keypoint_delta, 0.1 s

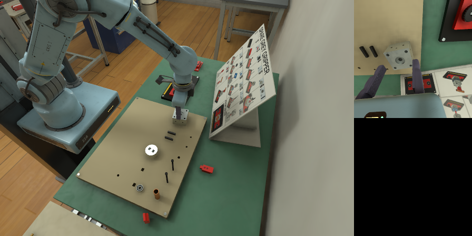R 11 540 517, 0 100 0, 22 0 98, 61. Base. Camera 602, -1 77 64, 100 2 0

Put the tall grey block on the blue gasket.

R500508500 B500500500
